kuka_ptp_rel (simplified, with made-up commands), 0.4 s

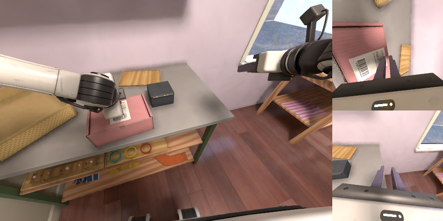R joints 135 81 -122 131 -126 64 65, 530 -353 221, 84 -7 -54, -10 -99 -2, 27. L joints 121 27 -125 120 -123 72 24, 542 153 104, 70 16 -70, 68 16 72, 13. Torso joints 288. Base. Camera 149 -9 437, 68 -8 -73, -11 -99 0

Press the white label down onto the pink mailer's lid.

R: PTP_REL {A1 -0.05, A2 -0.10, A3 0.02, A4 -0.07, A5 -0.02, A6 -0.03, A7 0.06}
L: PTP_REL {A1 1.38, A2 -0.37, A3 2.20, A4 6.35, A5 1.39, A6 4.57, A7 4.37}
L: GRIP(13.1)
